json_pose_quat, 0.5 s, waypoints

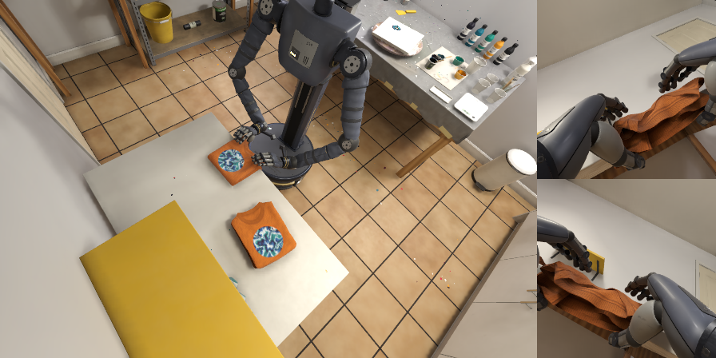R 471 -8 1, 97 12 -21, 21 3 98, 77, tips 15 1 124, 21 93 126, 4 93 125, -12 91 121, -28 93 108. L 491 111 -3, 84 -50 -21, -18 11 -98, 81, tips 15 2 125, 21 -94 126, 4 -94 125, -13 -94 122, -27 -95 107. Base. Camera 1002 461 1040, -42 -21 -89, -65 74 13
{"right": {"position": [0.471, -0.008, 0.001], "rotation": [0.417, 0.515, 0.583, 0.471], "gripper": 0.077, "thumb": [0.015, 0.001, 0.124], "index": [0.021, 0.093, 0.126], "middle": [0.004, 0.093, 0.125], "ring": [-0.012, 0.091, 0.121], "little": [-0.028, 0.093, 0.108]}, "left": {"position": [0.491, 0.111, -0.003], "rotation": [0.309, -0.384, 0.677, -0.546], "gripper": 0.081, "thumb": [0.015, 0.002, 0.125], "index": [0.021, -0.094, 0.126], "middle": [0.004, -0.094, 0.125], "ring": [-0.013, -0.094, 0.122], "little": [-0.027, -0.095, 0.107]}, "base": [0.000, 0.000, 0.000]}

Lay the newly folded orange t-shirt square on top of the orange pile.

{"right": {"position": [0.460, -0.007, 0.013], "gripper": 0.078, "index": [0.021, 0.094, 0.125], "ring": [-0.013, 0.093, 0.121], "little": [-0.028, 0.095, 0.107]}, "left": {"position": [0.479, 0.112, 0.010], "rotation": [0.308, -0.384, 0.677, -0.547], "gripper": 0.060, "thumb": [0.015, -0.017, 0.125], "index": [0.021, -0.085, 0.126], "middle": [0.004, -0.089, 0.125], "ring": [-0.013, -0.087, 0.122], "little": [-0.027, -0.090, 0.109]}}
